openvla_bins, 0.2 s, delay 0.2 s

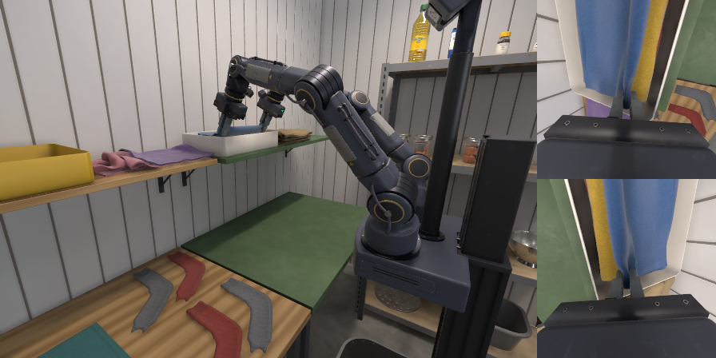R -26 -226 1116, -38 79 48, -74 -57 36, 11. L -165 -172 918, -38 79 48, 74 57 -36, 10. Base. Camera 585, 1 -96 -27

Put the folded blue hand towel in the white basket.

128 127 127 128 128 128 59 128 127 128 128 128 128 59 128 128 128
